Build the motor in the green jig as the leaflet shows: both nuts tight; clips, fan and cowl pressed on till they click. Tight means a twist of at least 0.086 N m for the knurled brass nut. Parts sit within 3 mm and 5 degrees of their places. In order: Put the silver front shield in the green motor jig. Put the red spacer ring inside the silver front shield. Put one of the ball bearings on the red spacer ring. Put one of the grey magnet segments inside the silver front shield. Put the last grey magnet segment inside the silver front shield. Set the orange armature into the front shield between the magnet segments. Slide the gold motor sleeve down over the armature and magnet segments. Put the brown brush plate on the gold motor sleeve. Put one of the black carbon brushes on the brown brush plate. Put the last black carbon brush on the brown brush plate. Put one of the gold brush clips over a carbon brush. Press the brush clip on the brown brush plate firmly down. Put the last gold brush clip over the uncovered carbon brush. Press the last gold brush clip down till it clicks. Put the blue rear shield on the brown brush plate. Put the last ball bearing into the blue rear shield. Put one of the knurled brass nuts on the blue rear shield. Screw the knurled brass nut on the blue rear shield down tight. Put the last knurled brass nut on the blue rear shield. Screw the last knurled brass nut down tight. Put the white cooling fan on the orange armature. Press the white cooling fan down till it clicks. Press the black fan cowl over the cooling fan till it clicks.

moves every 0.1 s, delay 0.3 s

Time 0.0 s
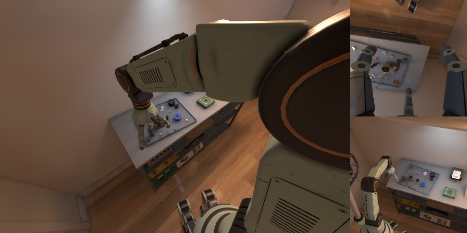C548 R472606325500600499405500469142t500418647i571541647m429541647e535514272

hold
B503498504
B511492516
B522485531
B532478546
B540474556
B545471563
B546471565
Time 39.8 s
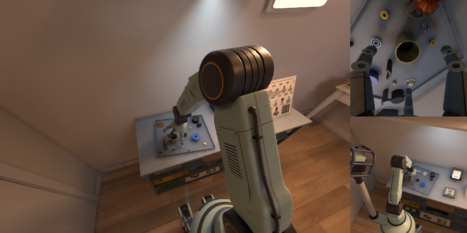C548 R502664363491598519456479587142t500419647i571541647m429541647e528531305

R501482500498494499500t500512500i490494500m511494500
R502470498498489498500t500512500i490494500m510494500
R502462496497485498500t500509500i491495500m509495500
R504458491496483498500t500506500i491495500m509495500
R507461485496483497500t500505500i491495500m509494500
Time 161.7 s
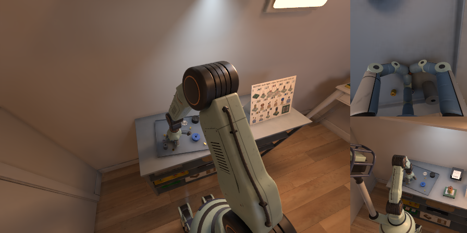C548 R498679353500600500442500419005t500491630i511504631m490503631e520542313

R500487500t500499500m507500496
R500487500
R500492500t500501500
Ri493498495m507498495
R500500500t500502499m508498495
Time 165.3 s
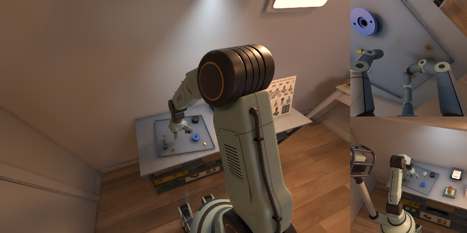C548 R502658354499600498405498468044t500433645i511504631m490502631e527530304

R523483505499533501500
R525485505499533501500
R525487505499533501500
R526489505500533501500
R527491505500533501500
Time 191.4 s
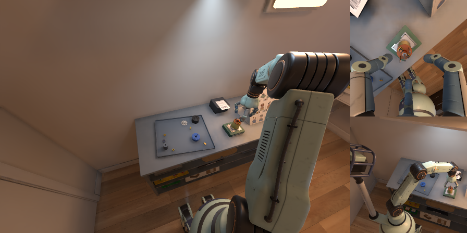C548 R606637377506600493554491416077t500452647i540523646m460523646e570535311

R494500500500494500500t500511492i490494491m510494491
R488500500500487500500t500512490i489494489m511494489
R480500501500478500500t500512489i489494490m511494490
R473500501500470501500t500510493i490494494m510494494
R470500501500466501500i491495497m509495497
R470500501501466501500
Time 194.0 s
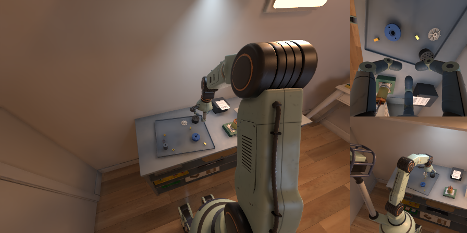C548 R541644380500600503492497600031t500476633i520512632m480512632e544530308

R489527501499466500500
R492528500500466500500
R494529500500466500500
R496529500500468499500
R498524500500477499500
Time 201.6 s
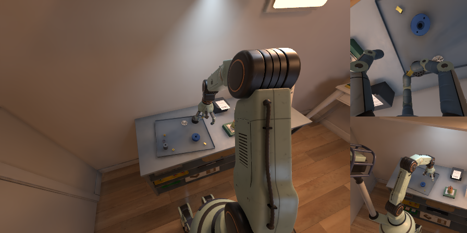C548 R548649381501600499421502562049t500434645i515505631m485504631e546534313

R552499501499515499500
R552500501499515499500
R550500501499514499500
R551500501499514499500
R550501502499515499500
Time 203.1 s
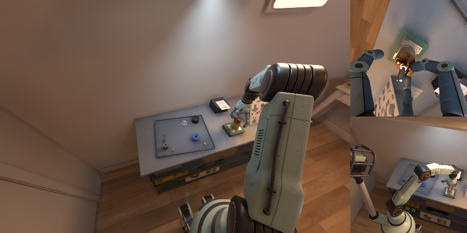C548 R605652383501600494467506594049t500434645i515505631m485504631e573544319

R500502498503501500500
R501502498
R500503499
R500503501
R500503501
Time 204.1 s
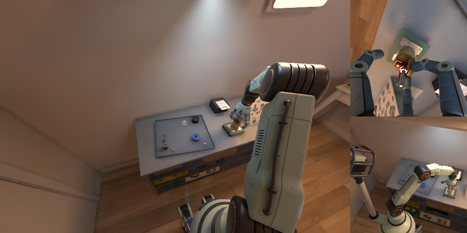C548 R605654383501600497468504595049t500434645i515505631m485504631e573544319

hold
hold
Rt500499500i503502499m497502499
Ri505505504m495506504
Ri504507504m497508504
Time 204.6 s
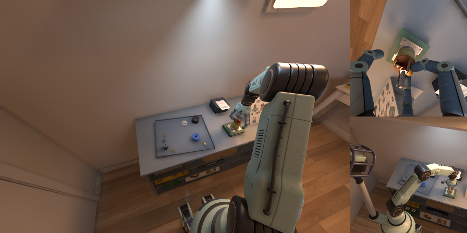C548 R605654383501600497468504595049t500434645i515505631m485504631e573544319

Ri504507504m496507504
Ri501502502m499502502
Ri498499502m501499502
Rt500498500m503498501
Rt500495501i497498501m502498501
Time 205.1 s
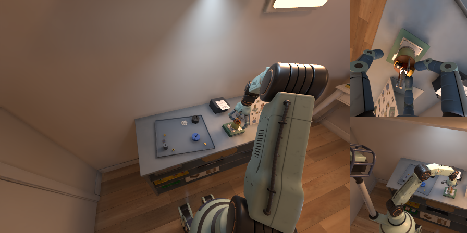C548 R605655383501600497468504595059t500433645i520512635m481512635e573544319

Rt500497502i497497501m503498501
Rm501499501
Rt500498500i498497501m501499501
Rt500496500i500499502m499500502
Rt500497500i501500502
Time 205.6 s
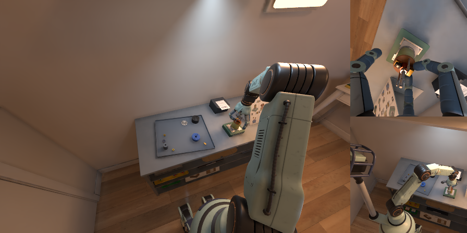C548 R605654383501600497468503595056t500429647i516509636m484509636e573544319

Rt500501500i501501500m500501500
Rm499501499
Rt500499500i504502499m497502499
Rt500496500i505503499m495503499
Rt500499500i505503500m495503500
Rt500504500
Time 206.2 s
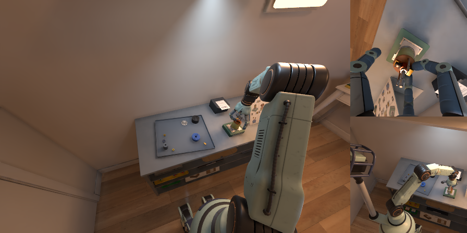C548 R605654383501600497468503595056t500428647i515508637m484509637e573544319

Rt500508500i503502501
Rt500509500
Rt500509500
Rt500509500i502502501
Rt500509500i504503499m497502499
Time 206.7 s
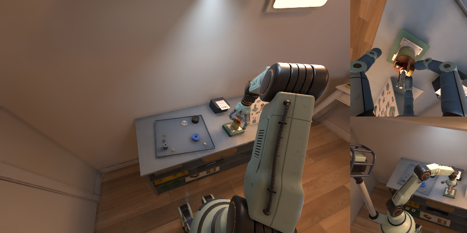C548 R605655383501600497468504595062t500430647i520511636m479512636e573544319

Rt500508499i511507500m488507501
Rt500508500i519511511m483510510
Rt500508500i517510511m485508509
Rt500506500m489506508
Rm495503503
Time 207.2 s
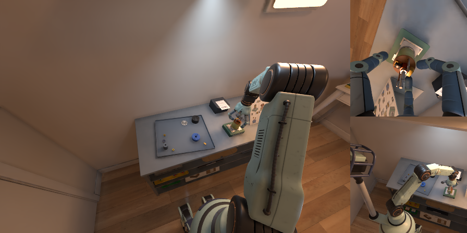C548 R605655383501600497468504595059t500444647i525514636m475514636e573544319

Rt500501500
hold
hold
hold
hold
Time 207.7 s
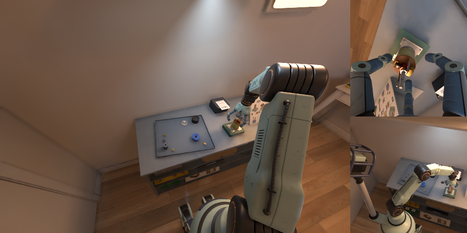C548 R605655383501600497468504595081t500452647i542524647m458524647e573544319

hold
R500499500
R500498500
R500493500502500501500
R500487499503500502500
R497481496503501501500
R493479493
R486486488500500500500
R481495483
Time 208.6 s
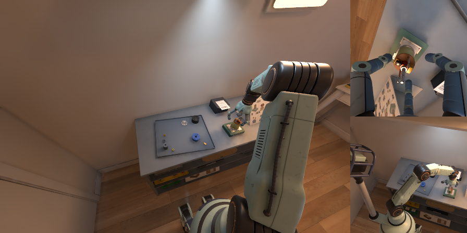C548 R605652383500600499468501595081t500452647i542524647m458524647e573542317

R483502485
R489506490
R495507495
R499505499
R500504500
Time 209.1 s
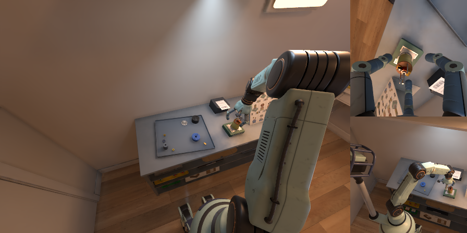C548 R598646376500600501469500595081t500452647i542524647m458524647e568534311

R500503500
hold
hold
R500497500
R500491499
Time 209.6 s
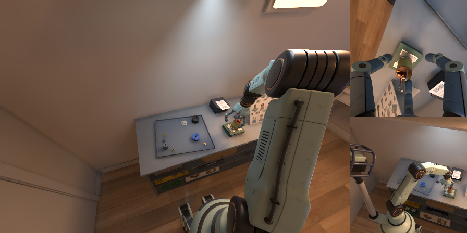C548 R596648375500600501469499595080t500452647i542524647m458524646e568534311

R500481500
R500476500
R500479500
R500485500
R500492500
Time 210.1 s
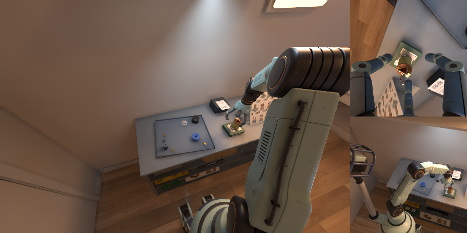C548 R596642375500600500469500595081t500452647i542524647m458524647e567532309

hold
hold
hold
R492501495500504500500t500509494i490494491m510494491
R481500489500508500500t500512490
R469499482500513500500t500512490i488493488m512493488
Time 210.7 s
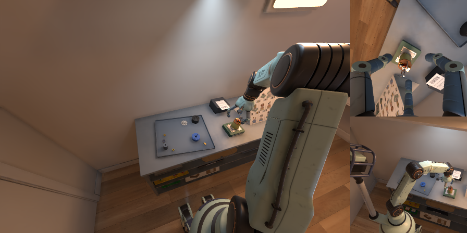C548 R596637375500600500469500595081t500452647i542524647m458524647e566529306

R459500477500518500500t500512491i489494492m511494492
R454500474500521500500i490494495m510494495
R454501473500521501500i491495498m509495498
R455504474500521501500t500503499i495497499m505497499
R455509474500521501500t500503500m503498500
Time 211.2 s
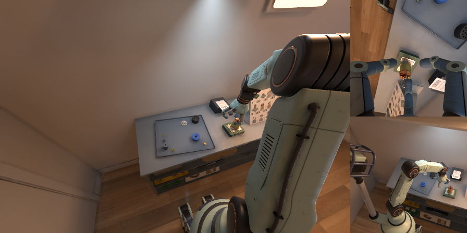C548 R584637367500600500487500599049t500467636i528516634m472516634e560524300

R457518476500521501500t500506500
R463527479499521501500t500501499i495497498m505497498
R471537483499521501500t500503500i499500500m501500500
R477546487500521501500t500503498i496498498m504498498
R485549492500520501500t500502500i502501501m498501501
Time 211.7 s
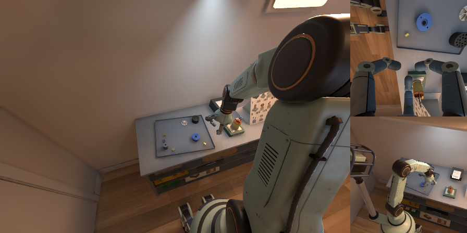C548 R559641353501600501527499596031t500475633i520511632m481511632e550518291

R491549495500519501500m498501501
R496539498501514501500
R499526499501508501500
R500513499500504500500
R500504500
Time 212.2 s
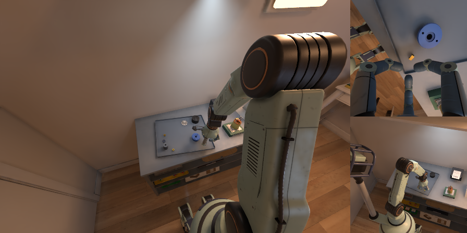C548 R549665346500600499561500579026t500478632i518510632m482510632e547527304

hold
hold
hold
R499508502500501500500
R498515503500502500500
R499515503
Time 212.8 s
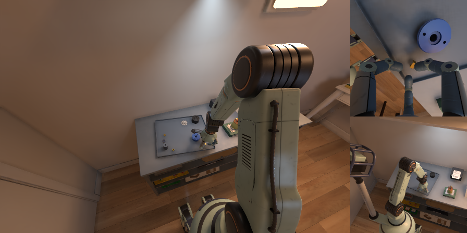C548 R548673346500600500567500574027t500478632i519511632m481511632e546531310

R500510501
R500506500
hold
hold
hold
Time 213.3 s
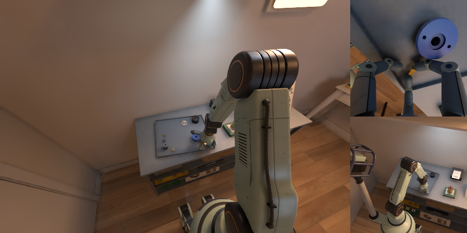C548 R548678347500600500569500573028t500478632i519511632m481511632e546535314

Rt500505500i496498500m504498500
hold
Ri496498500m504498500
Rt500499500i499500500m501500500
Rt500500499i497498498m503498498
Rt500503498i494497496m506496496
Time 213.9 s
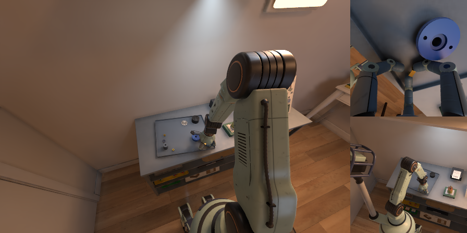C548 R548679347500600500569500573020t500482632i516509632m484509633e546535314

Rt500506497i491495494m509495494
Rm509496494
hold
hold
hold
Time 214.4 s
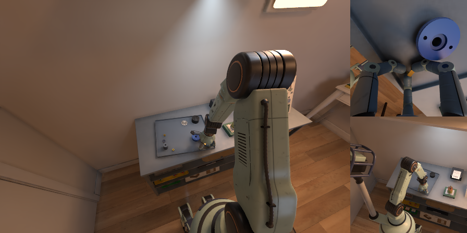C548 R548679347500600500569500573015t500486630i515506631m485506631e546535314

hold
hold
Rm509499495
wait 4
R500497500m508499495
R500492500
R500487499
R500486500i492499496m508499496
R500489500
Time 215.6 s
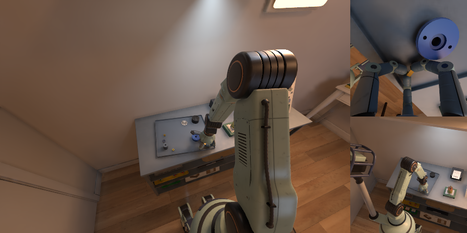C548 R548678347500600500569500573013t500488629i515506631m485505631e546535314

hold
hold
hold
hold
Rt500491506
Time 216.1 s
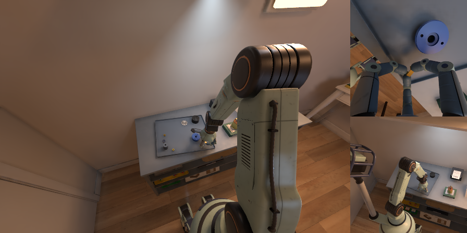C548 R548673347500600500569500573013t500488629i515506631m485504631e546531310

Rt500489507i493499496m507500496
Rt500489507
Rt500488506
Rt500488505
Rt500487505
Rt500487504
Rt500486503
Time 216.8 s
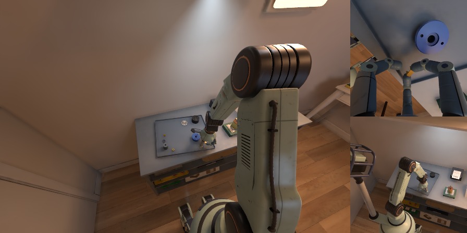C548 R548673347500600500569500573022t500475637i515506631m485504631e546531310

hold
hold
Rt500486501
Rt500486501
Rt500486500
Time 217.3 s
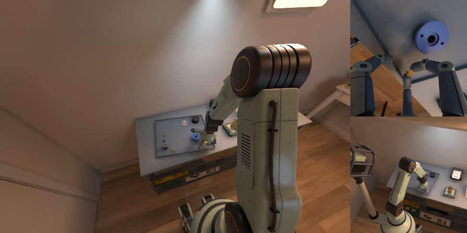C548 R548673347500600500569500573036t500454644i515506631m485504631e546531310

Rt500491500
hold
Rt500498500
hold
hold
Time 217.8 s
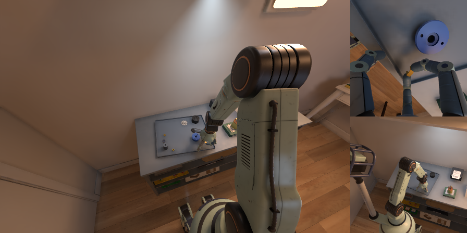C548 R548673347500600500569500573048t500436645i515506631m485504631e546531310

hold
R501492500501506500500
R502482501501513500500
R506470502500522499500
R511463505500529498500
R518462509500532498500
R525467512500533498500
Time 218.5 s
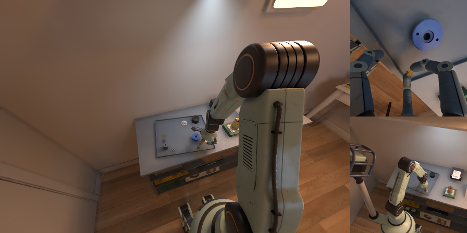C548 R548669347500600501575499566049t500434645i515506631m485504631e546529307

R532474516499533498500
R536481518499533498500
R539487519499533498500
R540492519499532498500
R541497520499533498500
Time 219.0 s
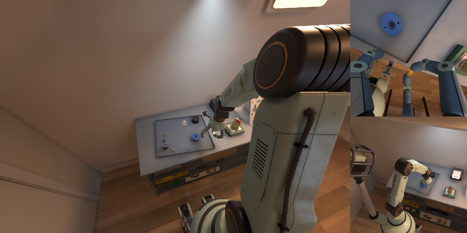C548 R559651353503600499599497514049t500434645i515506631m485504631e550522298

R540499520499533498500
R540500520499532499500
R541500520498532499500
R542500520498533499500
R541501520499533499500
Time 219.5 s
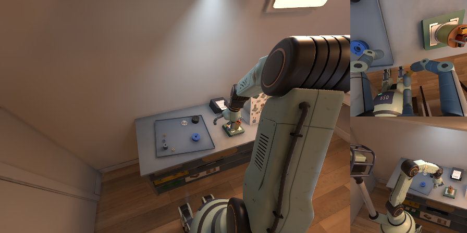C548 R581647364504600494588494453049t500434645i515506631m485504631e559527304

R536504518499529499500
R530508515499525499500
R518512509499515499500
R505514502
R499509500
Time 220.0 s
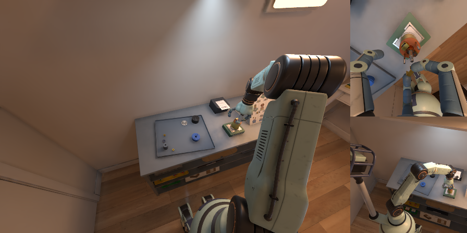C548 R602647374500599489546491412049t500434645i515506631m485504631e571538314

R499504500501500500500
hold
hold
R499500501500501499500
R499501502500503499500
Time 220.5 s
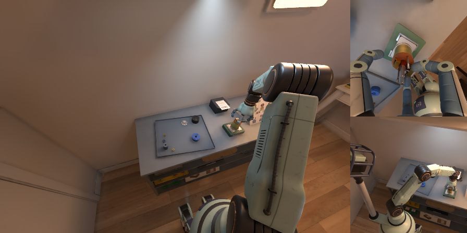C548 R607653377499599489533490406049t500434645i515506631m485504631e575543318

R500502502
R500503501
R500503500
hold
R500502500
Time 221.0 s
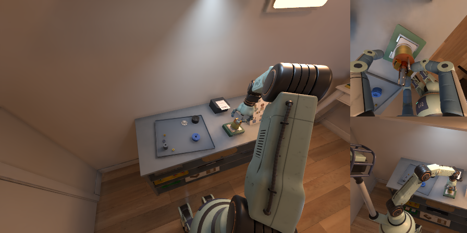C548 R606653377499599489531489405049t500434645i515506631m485504631e575544318

R500503500
R500503500
R500504500
hold
hold
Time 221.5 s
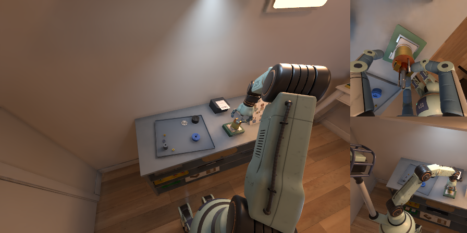C548 R606654377499599489531490405049t500434645i515505630m485504631e575544319

hold
hold
hold
hold
hold
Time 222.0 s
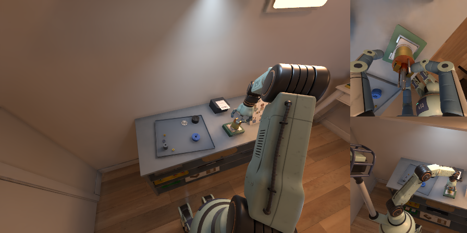C548 R606654377500599489531490405049t500434644i515505630m485504630e575545319

hold
R500500500
R500498500
R500497500
R500497500500500501500
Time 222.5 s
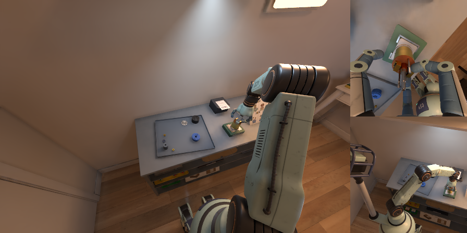C548 R606655377500599489531490405048t500434644i514505630m485504630e575545319

R501498500499500504500
R502499500498500506500
R502500501498500505500
hold
hold
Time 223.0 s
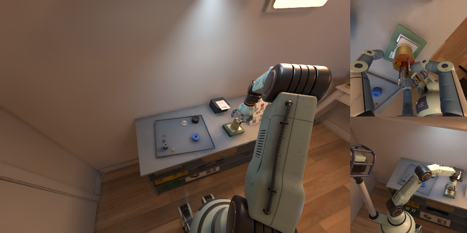C548 R606653377497599488531490405048t500434644i515505630m486504630e576545319

hold
R501501500500501502500
R501502501500501503500
R500502501
R500502500500500501500
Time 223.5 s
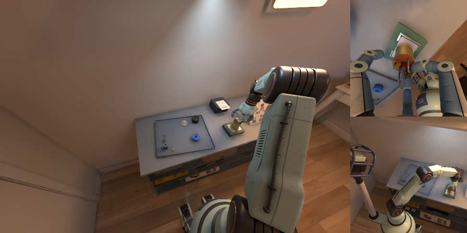C548 R607653377493599486531489406048t500434645i515506631m486504630e577546320

hold
hold
R499500500
hold
R499500500
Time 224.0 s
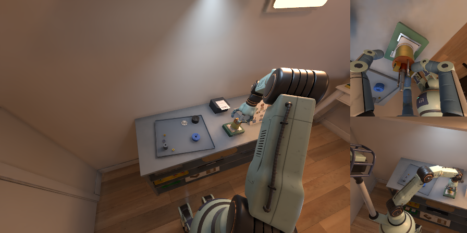C548 R607654378489598486531490405049t500434645i515506631m485504630e579548320

R499500499
R499501499500500499500
R499501500501500498500
R500501500501500497500
R500500500501500496500
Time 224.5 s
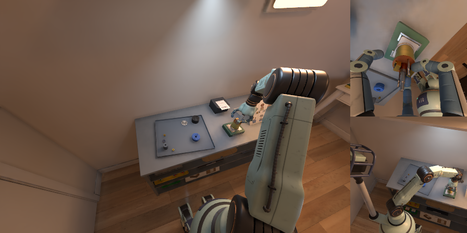C548 R606654377489598486531490405049t500434645i515506631m485504630e578547320

hold
hold
hold
R500500500500500499500
R500500500501500498500
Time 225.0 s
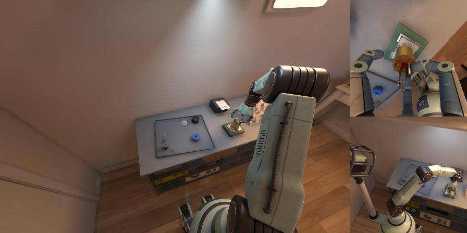C548 R606654378494599488531490405049t500434645i515506631m485504630e577546319

R500501500501500498500
R500501500501500498500
R500502500
hold
hold
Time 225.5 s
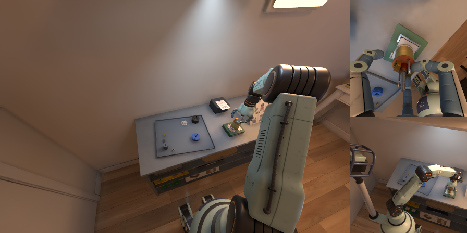C548 R606655378496599489530491405049t500434645i515506631m485505630e576545319

hold
hold
Rt500499500i503502499m497502499
Ri505505504m495505504
Ri504507504m496507504
Ri505506503m496507503
